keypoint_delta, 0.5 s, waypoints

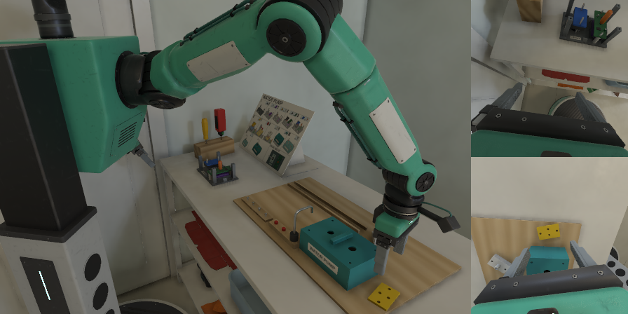R 325 487 544, -1 100 0, -75 0 -66, 84. L -379 513 1190, 46 85 24, 46 0 -89, 110. Base. Camera 610, -1 40 92, 100 3 0

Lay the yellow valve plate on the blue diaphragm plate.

R504601499501501498501500498 L500500501 B500500500
